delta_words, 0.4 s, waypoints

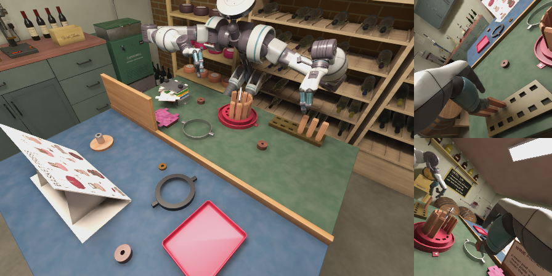R -34 465 1041, 23 70 -67, 22 -71 -67, 24, tips 21 27 153, 22 89 154, 8 54 93. L 454 501 755, 17 96 -21, 60 7 80, 9, tips 21 -38 153, 23 -79 155, 9 -54 93. Base. Camera 660, 1 67 74, 100 -1 0

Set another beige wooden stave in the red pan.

R right 0 close 1t500500500i500500500m500500500 L right 11 down 2 near 11 tipnear 1 ccw 5 tipright 1 open 1t500500500i501500500m500500500 B500500500
